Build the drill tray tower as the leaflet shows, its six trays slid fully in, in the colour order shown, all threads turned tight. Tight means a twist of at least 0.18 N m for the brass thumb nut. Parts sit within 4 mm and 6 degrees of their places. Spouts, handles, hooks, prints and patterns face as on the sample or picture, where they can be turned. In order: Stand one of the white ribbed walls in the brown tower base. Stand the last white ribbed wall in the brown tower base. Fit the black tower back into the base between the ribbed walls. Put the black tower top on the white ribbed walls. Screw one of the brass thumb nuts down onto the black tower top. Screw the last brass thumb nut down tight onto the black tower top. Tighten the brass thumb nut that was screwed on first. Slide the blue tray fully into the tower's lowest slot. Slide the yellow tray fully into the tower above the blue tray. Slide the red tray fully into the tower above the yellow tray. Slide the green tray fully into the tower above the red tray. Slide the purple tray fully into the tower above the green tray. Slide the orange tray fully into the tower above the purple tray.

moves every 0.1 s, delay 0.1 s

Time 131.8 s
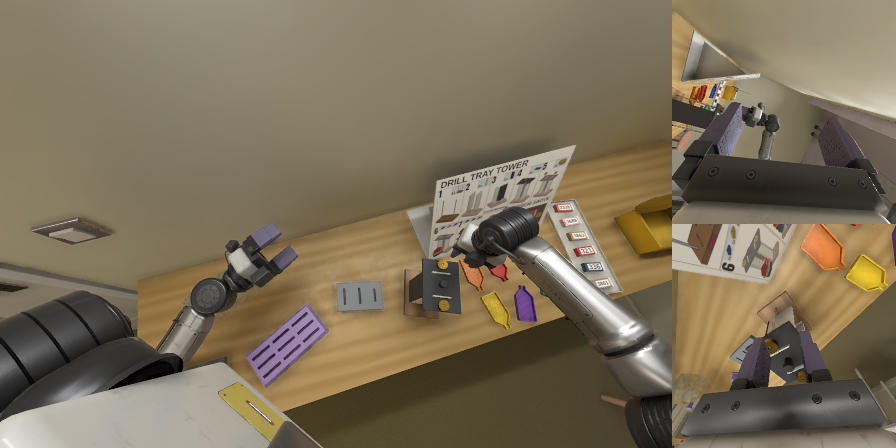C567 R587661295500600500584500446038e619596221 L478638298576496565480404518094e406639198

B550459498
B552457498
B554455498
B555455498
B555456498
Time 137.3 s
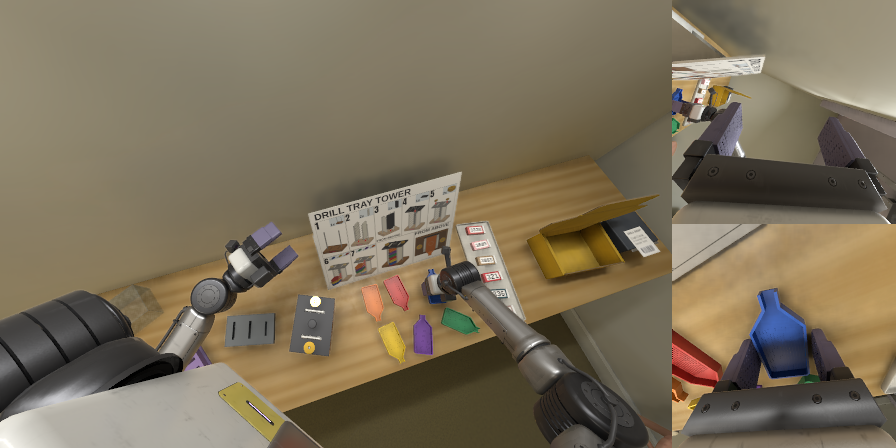C567 R582717289500600500600500508054e597622225 L473638303575496566479404518094e399639201

R500500500500500500460
R500500500500500500490
R500500500500500500490
R500500500500500500490
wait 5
R500490500500504500500
R499481500500509500500
R500483501500521500500e508492497
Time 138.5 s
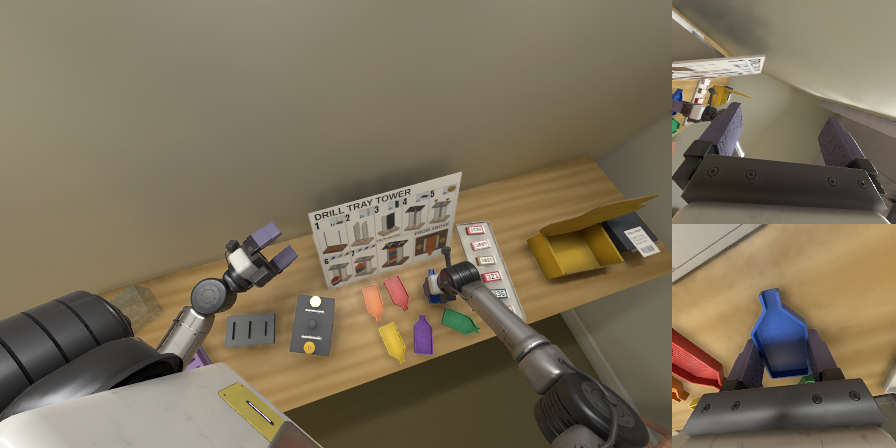C567 R581714289500600500600500504053e599620224 L473638303575496566479404518094e399639201

R499493502500532500500
R497500502500538500500
R497503502500538500500
R498503502500539500500
R498504502500539500500
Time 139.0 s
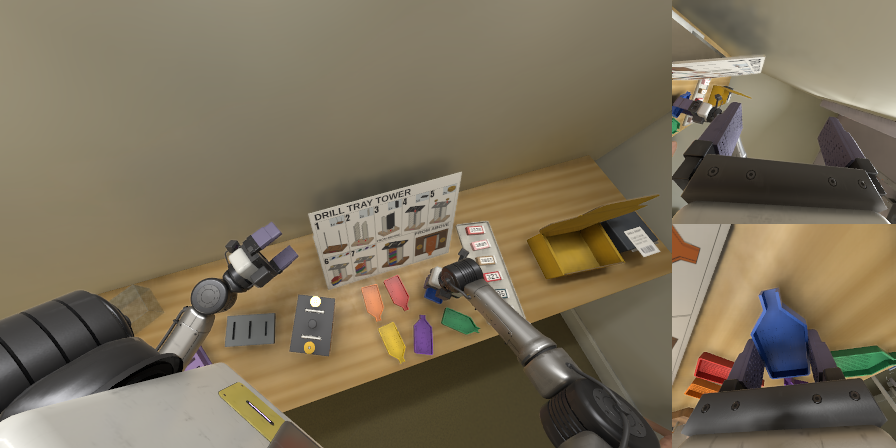C567 R581712290500600500586500448053e598622223 L473638303575496566479404518094e399639201

R498504502500539500500
R498505502500538500500
R498505502500538500500
R498505501500536500500
R498507501500528499500
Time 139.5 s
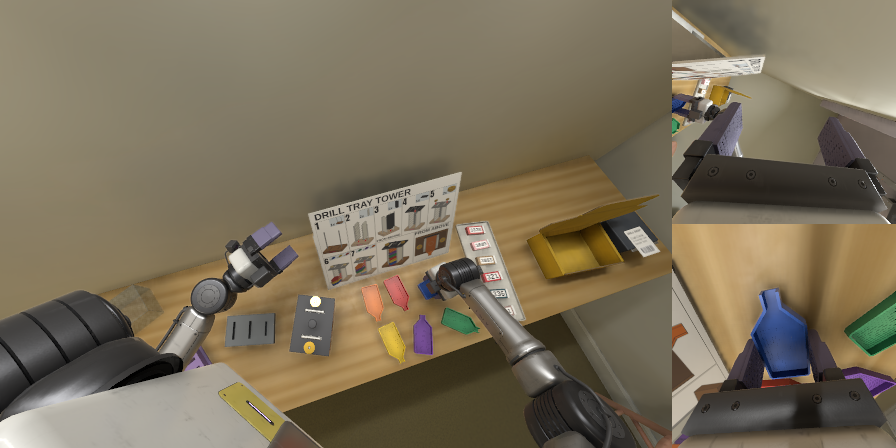C567 R580714291500600500532500405053e594627221 L473638303575496566479404518094e399639201

R498509501500520500519
R499507501500511500500
hold
hold
hold
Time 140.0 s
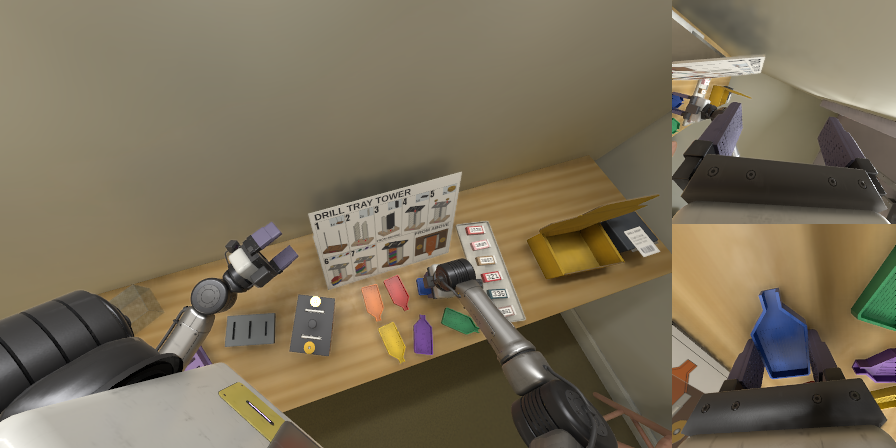C567 R579717291500600500508500400055e592629222 L473638303575496566479404518094e399639201

hold
hold
R500500500
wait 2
R502492500500500501500
R505483500500500503462
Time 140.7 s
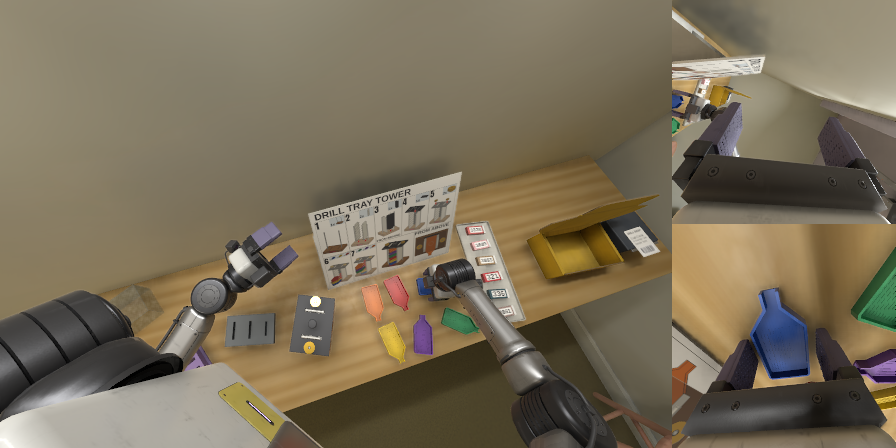C567 R579717291500600500508500400072e593629221 L473638303575496566479404518094e399639201

R516479501499500509500
R526482502499500516500
R531485503499500519500
R531488502499500519500
R524491503499500515500
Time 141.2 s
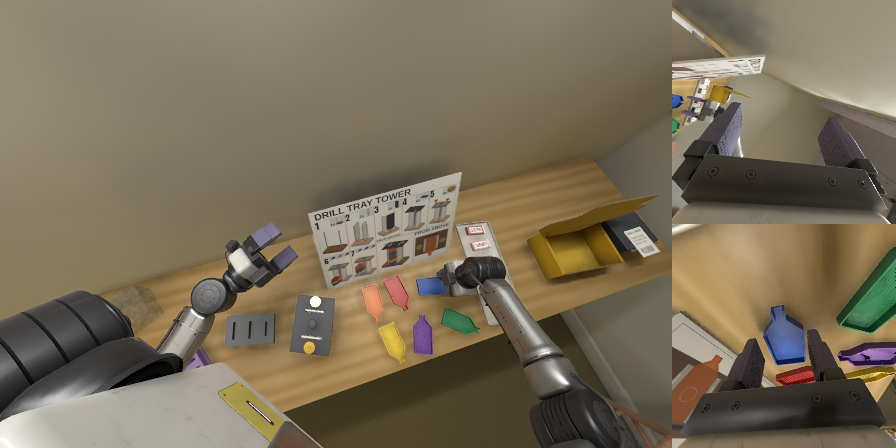C567 R590708292477597498508500400045e597625221 L473638303575496566479404518094e399639201

R516494502499500511500
R508497501
R503499500500500502500
hold
hold
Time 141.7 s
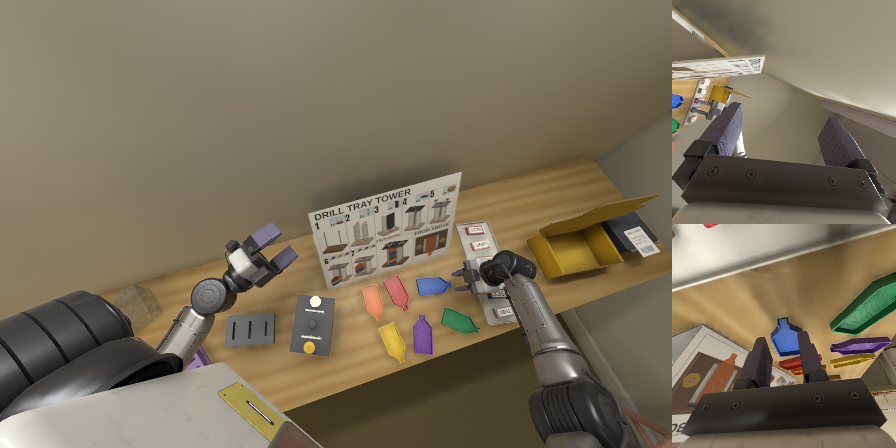C567 R596705293464593497508500400034e596624223 L473638303575496566479404518094e399639201

hold
hold
R500510499
R500519499
R499523499499500500500
R500520500499501499466
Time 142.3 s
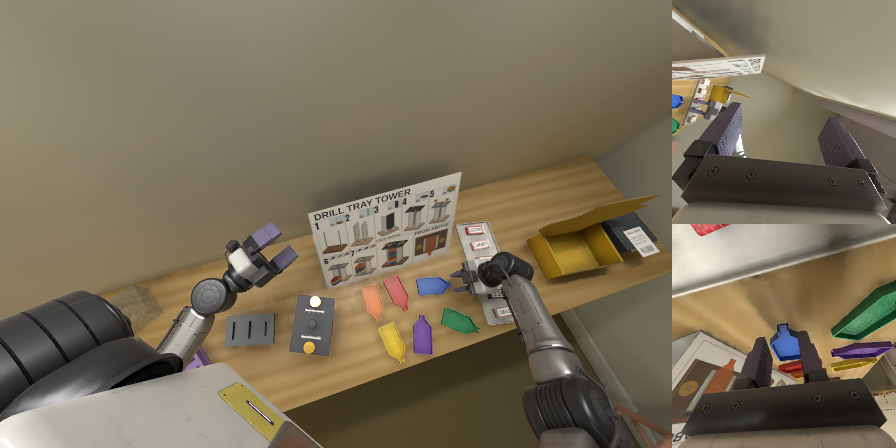C567 R596710292464593497508500400034e592626227 L473638303575496566479404518094e399639201

R500513500500501499500
R500506500
hold
hold
hold
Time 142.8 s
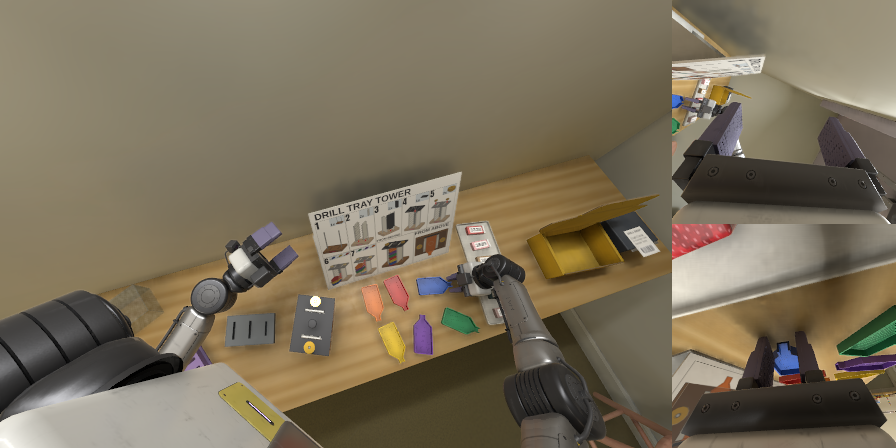C567 R596715292465594497507500400020e589627229 L473638303575496566479404518094e399639201

hold
hold
hold
R499490499
R495481497
